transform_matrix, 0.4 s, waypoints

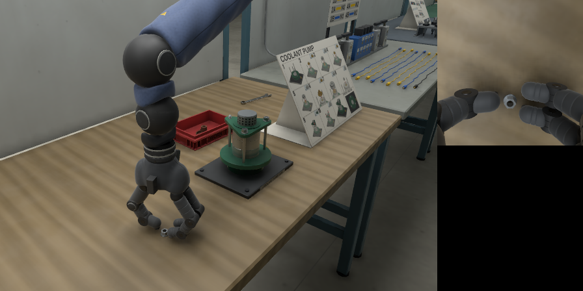R 483 -681 9, 1 0 -100, -65 76 -1, 23, tips 0 -23 158, 15 22 160, -15 22 160. Base. Camera 707 -111 520, -47 -75 -46, -85 53 0
matrix: -0.763 -0.646 0.009 0.483 -0.646 0.763 -0.001 -0.681 -0.006 -0.007 -1.000 0.009; gripper: 0.023; thumb: 0.000 -0.023 0.158; index: 0.015 0.022 0.160; middle: -0.015 0.022 0.160
base: 0.000 0.000 0.000

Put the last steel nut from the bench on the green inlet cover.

matrix: -0.763 -0.646 0.007 0.482 -0.646 0.763 0.000 -0.681 -0.005 -0.005 -1.000 -0.001; gripper: 0.022; thumb: 0.000 -0.024 0.158; middle: -0.015 0.021 0.160
